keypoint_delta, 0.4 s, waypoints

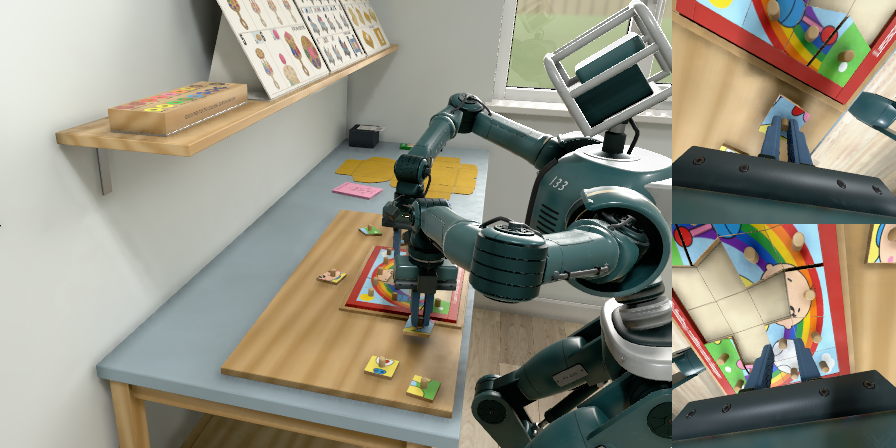R 174 571 1220, 0 100 -1, -94 1 33, 30. L 171 573 945, -1 100 0, 100 1 -2, 11. Base. Camera 1409, 1 38 93, 100 -2 0

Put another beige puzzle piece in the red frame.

R489481537 L507472541490501499511501499 B500500500
